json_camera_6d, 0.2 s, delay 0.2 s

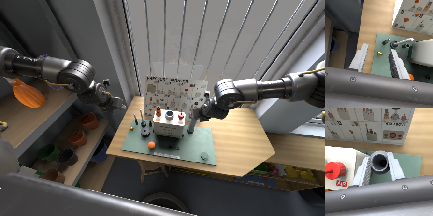R 189 37 647, -7 16 98, 99 -10 9, 34. L -232 -5 621, 10 22 97, 98 15 -14, 43. Base. Camera 686, 0 -68 -73
{"right": {"position": [0.189, 0.037, 0.647], "rotation": [-0.114, -0.982, 0.154, 0.991, -0.101, 0.092], "gripper": 0.034}, "left": {"position": [-0.232, -0.005, 0.621], "rotation": [0.174, -0.964, 0.201, 0.979, 0.148, -0.137], "gripper": 0.043}, "base": [0.000, 0.000, 0.000]}

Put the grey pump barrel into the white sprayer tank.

{"right": {"position": [0.177, -0.029, 0.575], "rotation": [-0.146, -0.978, 0.149, 0.984, -0.129, 0.120], "gripper": 0.000}, "left": {"position": [-0.232, -0.004, 0.620], "rotation": [0.174, -0.964, 0.201, 0.979, 0.148, -0.137], "gripper": 0.043}, "base": [0.000, 0.000, 0.000]}
